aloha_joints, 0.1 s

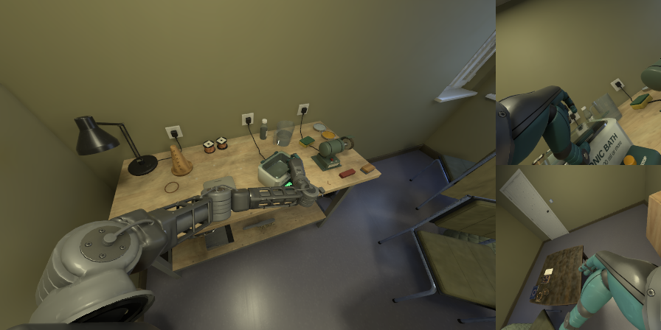R joints 46 120 -14 140 -101 88 -8, 391 -458 525, 86 -6 -50, -27 -89 -37, 96, tips 15 -12 123, 21 106 124, 4 106 125, -13 107 122. L joints 46 25 -52 60 -36 -87 97, 704 427 149, 33 66 -68, -30 -61 -73, 40, tips 15 -9 116, 15 -85 118, 6 -43 74, -10 -40 67. Torso joints 477. Base. Head 57 47. Camera 203 67 761, 37 57 -73, 84 -55 0
[0.797, 0.438, -0.903, 1.054, -0.624, -1.522, 1.700, 0.42, 0.015, -0.009, 0.116, 0.015, -0.085, 0.118, 0.006, -0.043, 0.074, -0.010, -0.040, 0.067, 0.801, 2.093, -0.247, 2.442, -1.761, 1.539, -0.146, 1.00, 0.015, -0.012, 0.123, 0.021, 0.106, 0.124, 0.004, 0.106, 0.125, -0.013, 0.107, 0.122, 0.477, 0.000, 0.000, 0.000, 0.994, 0.816]

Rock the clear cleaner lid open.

[0.805, 0.490, -0.876, 1.156, -0.607, -1.551, 1.622, 0.42, 0.015, -0.009, 0.116, 0.015, -0.085, 0.118, 0.006, -0.043, 0.075, -0.010, -0.040, 0.067, 0.800, 2.093, -0.246, 2.442, -1.761, 1.539, -0.144, 1.00, 0.015, -0.012, 0.123, 0.021, 0.106, 0.124, 0.004, 0.106, 0.125, -0.013, 0.107, 0.122, 0.477, 0.000, 0.000, 0.000, 0.992, 0.815]
